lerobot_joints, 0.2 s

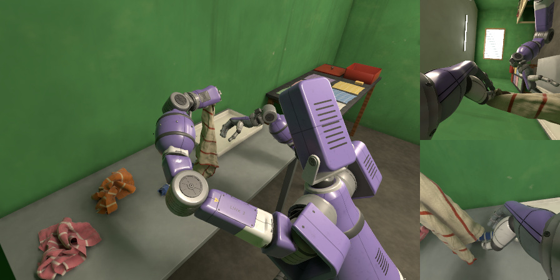R joints 77 44 -17 109 67 -76 62, 582 -160 1062, 11 73 -67, 99 -15 0, 38, tips 15 20 125, 21 73 125, 4 73 125, -12 74 122. L joints 143 35 -86 74 -14 50 73, 574 -26 1291, 52 -72 -47, 57 70 -43, 0, tips 16 -44 122, 22 -57 125, 4 -54 124, -12 -52 122. Torso joints 370. Base. Camera 5 653 1702, 53 -64 -56, -75 -66 5
{"right_j1.pos": 76.9, "right_j2.pos": 43.9, "right_j3.pos": -17.0, "right_j4.pos": 109.3, "right_j5.pos": 66.5, "right_j6.pos": -75.5, "right_j7.pos": 61.8, "right_grip.pos": 40, "right_thumb_x.pos": 15.0, "right_thumb_y.pos": 20.0, "right_thumb_z.pos": 124.6, "right_index_x.pos": 20.8, "right_index_y.pos": 73.2, "right_index_z.pos": 125.4, "right_middle_x.pos": 4.1, "right_middle_y.pos": 73.3, "right_middle_z.pos": 125.3, "right_ring_x.pos": -12.2, "right_ring_y.pos": 74.2, "right_ring_z.pos": 121.7, "left_j1.pos": 143.5, "left_j2.pos": 34.7, "left_j3.pos": -86.3, "left_j4.pos": 74.4, "left_j5.pos": -14.0, "left_j6.pos": 50.3, "left_j7.pos": 73.0, "left_grip.pos": 0, "left_thumb_x.pos": 15.7, "left_thumb_y.pos": -43.6, "left_thumb_z.pos": 121.9, "left_index_x.pos": 21.7, "left_index_y.pos": -56.7, "left_index_z.pos": 124.7, "left_middle_x.pos": 4.2, "left_middle_y.pos": -54.5, "left_middle_z.pos": 123.8, "left_ring_x.pos": -12.3, "left_ring_y.pos": -52.1, "left_ring_z.pos": 121.5, "t1.pos": 370.5, "forward.pos": 0.0, "left.pos": 0.0, "turn_left.pos": 0.0}

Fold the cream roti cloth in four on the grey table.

{"right_j1.pos": 78.1, "right_j2.pos": 43.1, "right_j3.pos": -17.5, "right_j4.pos": 106.9, "right_j5.pos": 68.2, "right_j6.pos": -75.5, "right_j7.pos": 58.8, "right_grip.pos": 39, "right_thumb_x.pos": 15.1, "right_thumb_y.pos": 19.5, "right_thumb_z.pos": 124.5, "right_index_x.pos": 20.8, "right_index_y.pos": 72.7, "right_index_z.pos": 125.4, "right_middle_x.pos": 4.0, "right_middle_y.pos": 72.8, "right_middle_z.pos": 125.3, "right_ring_x.pos": -12.3, "right_ring_y.pos": 74.6, "right_ring_z.pos": 121.7, "left_j1.pos": 142.9, "left_j2.pos": 33.8, "left_j3.pos": -86.1, "left_j4.pos": 71.7, "left_j5.pos": -11.6, "left_j6.pos": 53.3, "left_j7.pos": 76.1, "left_grip.pos": 0, "left_thumb_x.pos": 17.2, "left_thumb_y.pos": -53.1, "left_thumb_z.pos": 118.1, "left_index_x.pos": 20.3, "left_index_y.pos": -48.9, "left_index_z.pos": 121.5, "left_middle_x.pos": 4.2, "left_middle_y.pos": -53.4, "left_middle_z.pos": 123.3, "left_ring_x.pos": -12.3, "left_ring_y.pos": -52.0, "left_ring_z.pos": 121.6, "t1.pos": 370.5, "forward.pos": 0.0, "left.pos": -0.2, "turn_left.pos": 0.0}
